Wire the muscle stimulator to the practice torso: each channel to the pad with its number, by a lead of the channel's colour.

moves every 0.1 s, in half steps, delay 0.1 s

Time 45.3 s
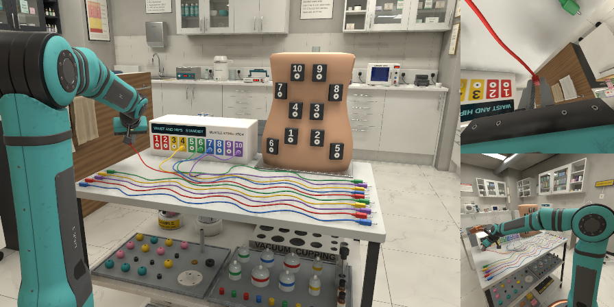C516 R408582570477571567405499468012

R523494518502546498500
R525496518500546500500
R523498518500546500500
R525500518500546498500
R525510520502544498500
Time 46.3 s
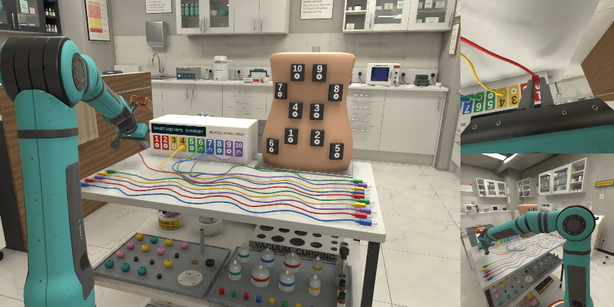C516 R419591583521571567405500530012

R510504527
R505498512
R502498504
hold
hold
hold
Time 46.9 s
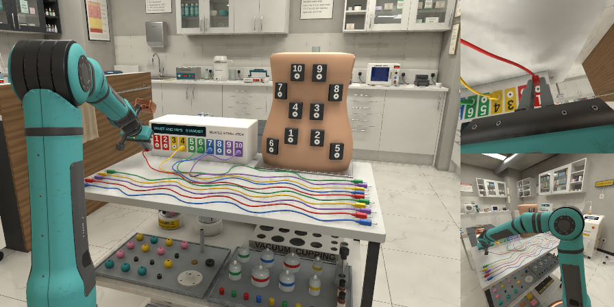C516 R420593588521571567405500530012

R511492509502502498500
R521490521
R522492530
R516494529
R508496523
R507496521
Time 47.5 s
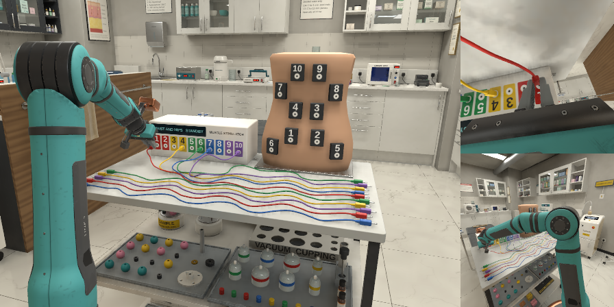C516 R424592593522570568405500531012

R507496521
R508498523
R508498523
R508498523
R507498521
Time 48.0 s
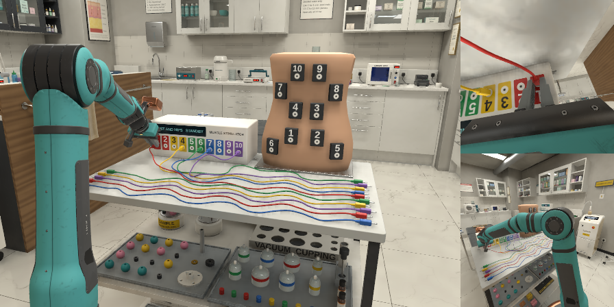C516 R425592597522571567405500531012

hold
hold
R502498504
R500498498
R500498496
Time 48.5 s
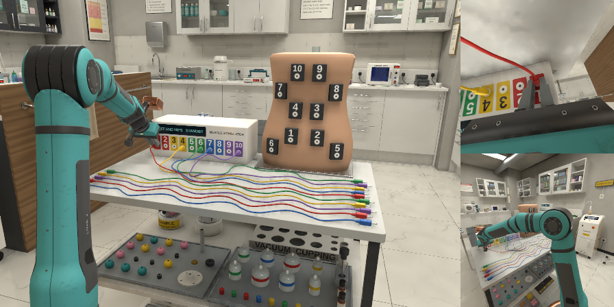C516 R425592598522571567405500531012

R500498498502500500512
hold
hold
R500496496
R500492494
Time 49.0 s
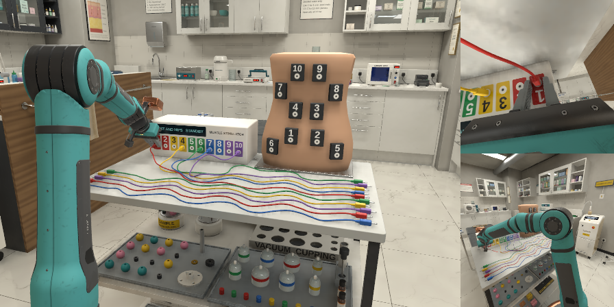C516 R426592598522570568405500531024

R497474486
R492452471
R481430453500492500500
R476424440500482500500
R472444442500470500500
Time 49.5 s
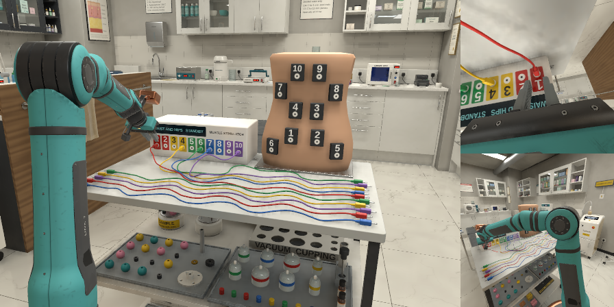C516 R423584592520570568404500529024

R473476450500462500500
R473500458500456500500
R475506458500454502500
R473502456500454502500
R473504456500454502500
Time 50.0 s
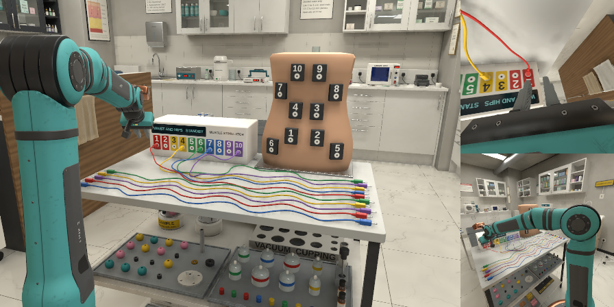C516 R417580580496570571400500494024

R473506456500454500500
R473506456500454500500
R473508456500454500500
R475510454500454502500
R473512454500454502500
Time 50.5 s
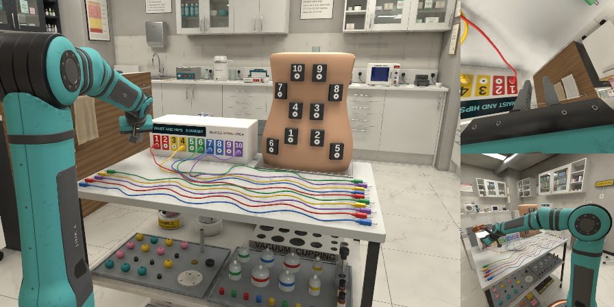C516 R411582572473570566407501462024

R475512452500454500500
R475514452500452500500
R475516452498452500500
R477518452498454500500
R475520452498454500500
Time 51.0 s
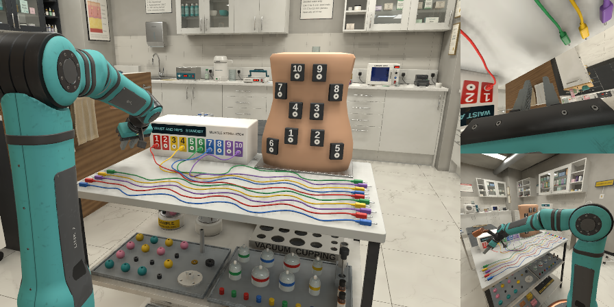C516 R406586561451570552427500431024

R477520450500454500500
R477520450500454500500
R479520452498456500500
R481518455498460500500
R486514465498468500500
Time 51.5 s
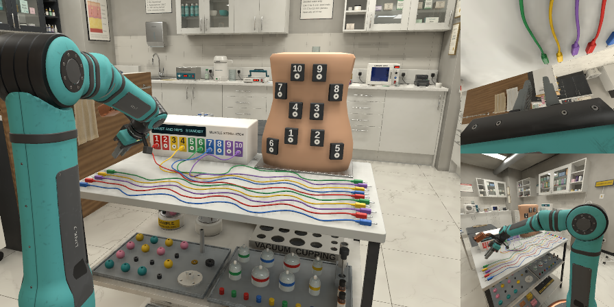C516 R400590550436570532456501410024

R490510473498476500500
R495506484498486500500
hold
hold
hold
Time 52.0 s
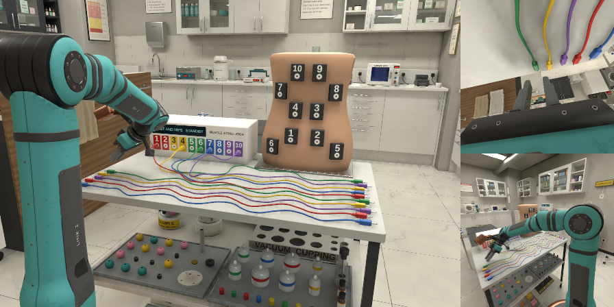C516 R399593546433571522469500405024

R484524503
R469548508
R469558508500502500500
R484546503
R494526498
hold
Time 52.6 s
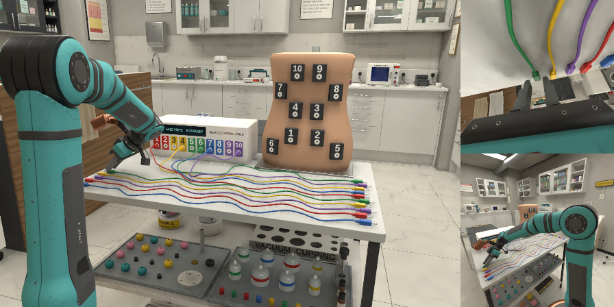C516 R394602547433571522468500405024

hold
hold
R500498498500500500476
hold
hold
hold
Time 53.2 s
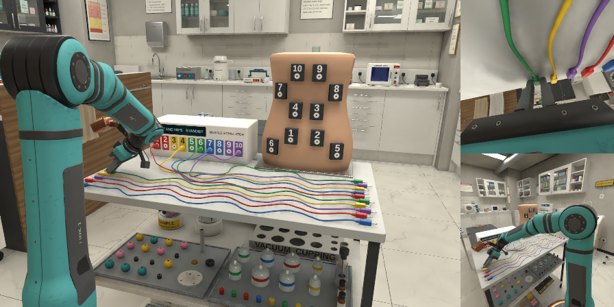C516 R394603547433571522468500405012

R504478498500506500500
R512444497500516500500
R519416489500528500500
R525408480500538498500
R526418470502544498500
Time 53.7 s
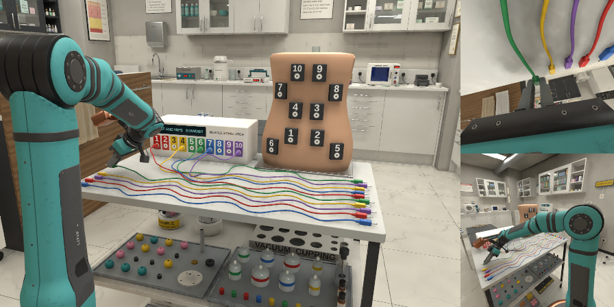C516 R397593547436571530457499410012

R529432464502546500500
R529442462502546500500
R532450466500546500500
R538456475500546498500
R545464485500546498500
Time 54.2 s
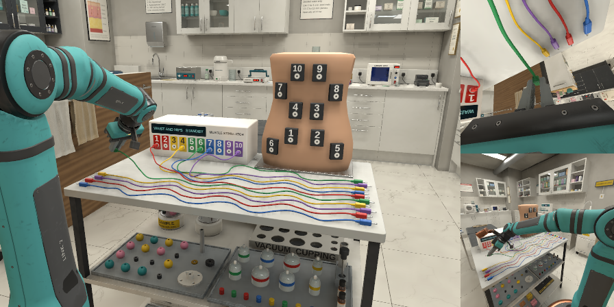C516 R403580540449571549430499428012

R552472498500546498500
R557482510502546500500
R565490523502544500500
R572498533500544498500
R579506544500546498500
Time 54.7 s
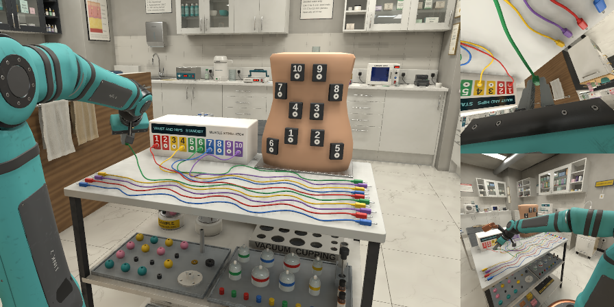C516 R416574541472570565408499461012

R585512552500546498500
R588516558500546498500
R590518560500546498500
R590520560500546498500
R590520558500546498500
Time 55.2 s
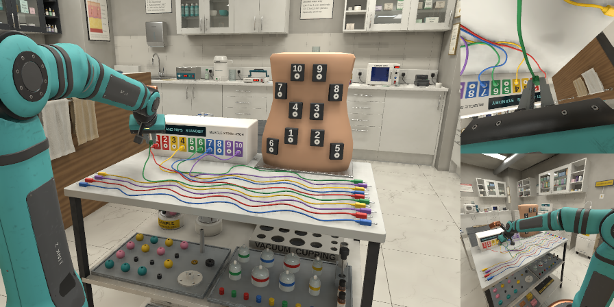C516 R436578553497571570400499497012

R588528560500546498500
R582546560502542498500
R566562561500534498500
R546566561500522498500
R528552556
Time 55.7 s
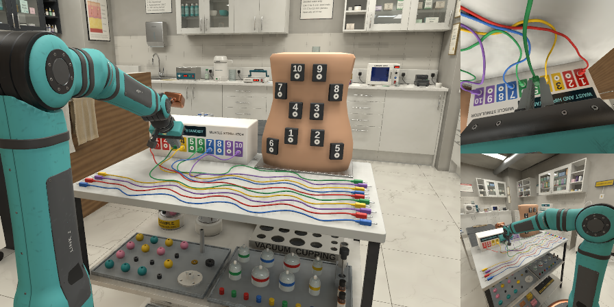C516 R453586566518571568404499526012

R517530545
R510508529
R505498514
hold
hold
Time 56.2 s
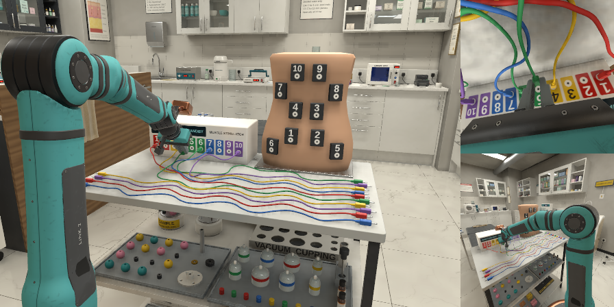C516 R458593576522571567405500531012

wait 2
R509494511502500500500
R519490521
R520492529
R514494527
R508496525502500498500
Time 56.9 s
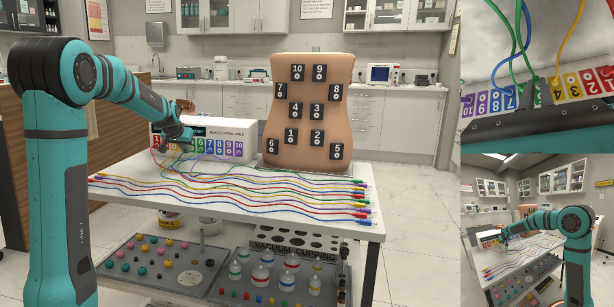C516 R460592579521570568405500530012

R507498521
R507496521
R507496521
R506498524
R506498524
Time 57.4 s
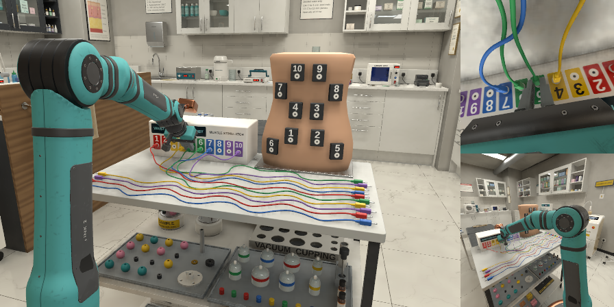C516 R462592585522570568405500531012

R506498522
hold
hold
R502498506
R500498498
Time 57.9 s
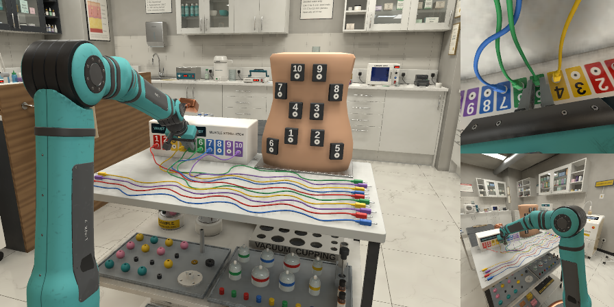C516 R462592586522571567405500531012

R498498498
R498498498502500500512
hold
hold
hold
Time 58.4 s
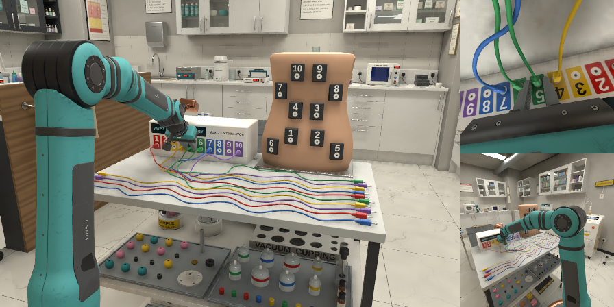C516 R463593586522570568405500531024

R498492494
R495474484
R490452471
R475430454500492500497
R460424443500484500500
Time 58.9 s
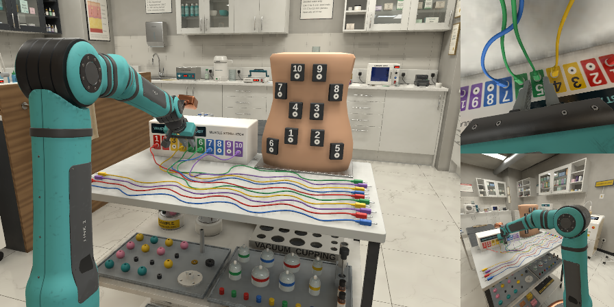C516 R461587583522570568405500530024

R446444444500472500500
R435474453500462500500
R430500463500456500500
R430504465500454500500
R431506461500454502500
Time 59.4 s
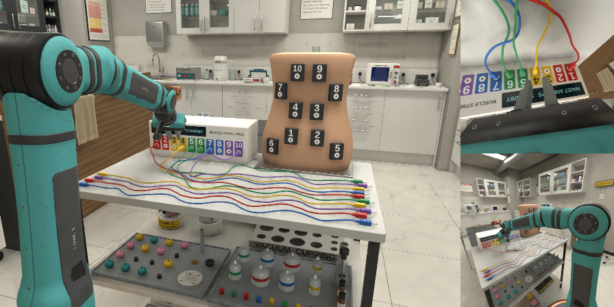C516 R448579572504570571400501505021

R429504461500452502500
R429508461500452502500
R429508461500452502500
R431510459500454502500
R431512459500454500500
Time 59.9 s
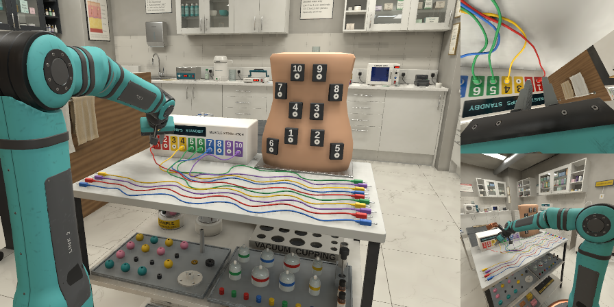C516 R430581562475570567406500465021

R431514459498454500500
R431514459498454500500
R431518457498454502500
R431518457500454502500
R433520457500452502500
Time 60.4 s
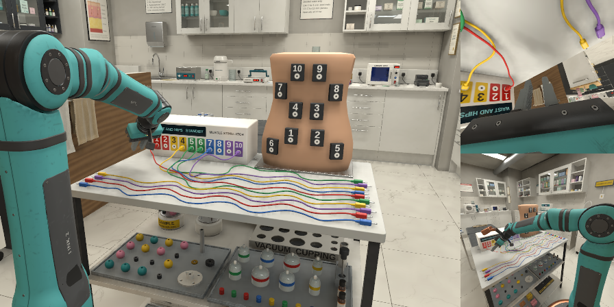C516 R416585554456570555422501437021

R433520455498452502500
R433522455498454500500
R435522455498454500500
R439522458498456500500
R444520462498460502500
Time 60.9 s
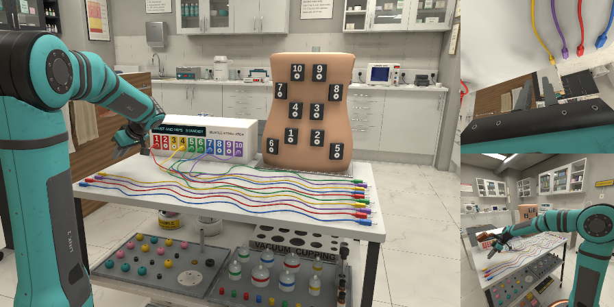C516 R400590543438571534453501412021

R458516469498470502500
R471510478500478500500
R485504487500488500500
hold
hold
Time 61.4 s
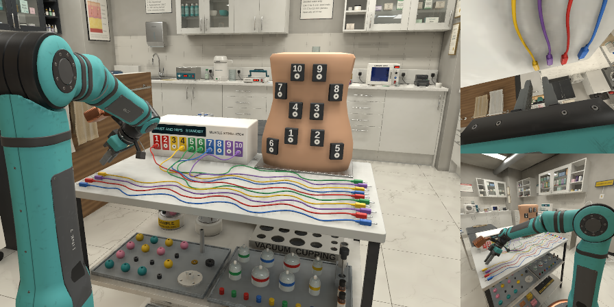C516 R393593539433571523468501405021

hold
R484524503498498500500
R469548508
R469560508
R484546505
R494524498
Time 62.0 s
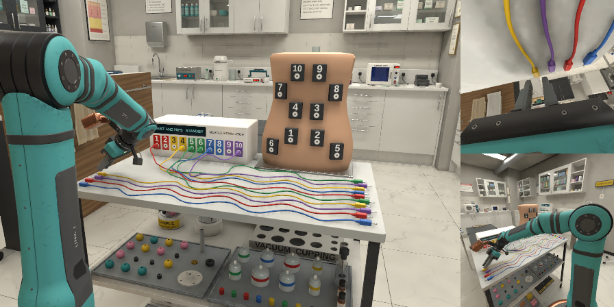C516 R389601541433571522469499405021

R498510498
hold
hold
R500498498500500500479
hold
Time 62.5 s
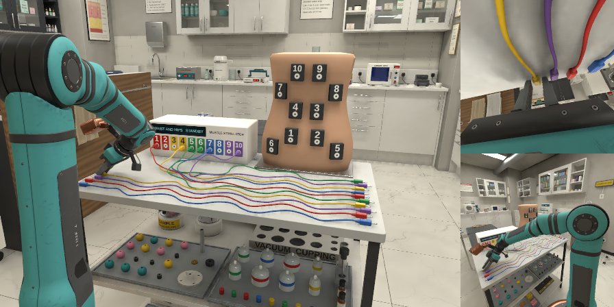C516 R388603541433571522469499405021

hold
hold
R502492498500502500500
R510462501500510500500
R518430503500522500500
R529418510502534500500
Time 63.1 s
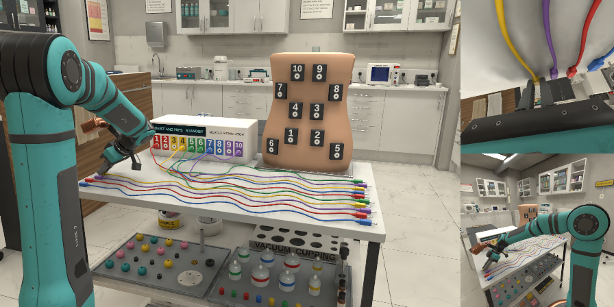C516 R389600541434571524465499406012

R539430519502542500500
R546450531502546500500
R550466538500546498500
R552474538500546498500
R552476538502546498500
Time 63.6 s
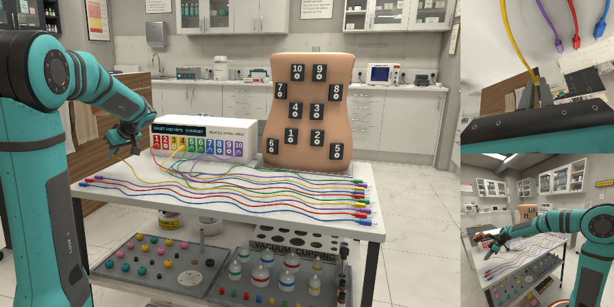C516 R398588546444571543439499421012

R552478536502546500500
R552482536502546500500
R550484536500546498500
R550486536500546498500
R550488536500546498500
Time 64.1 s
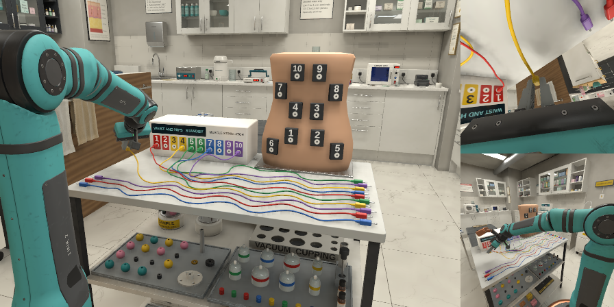C516 R410583555462571560415499448012

R550492534502546498500
R550494532502546498500
R548496529502546498500
R548498529500546498500
R548500529500546498500
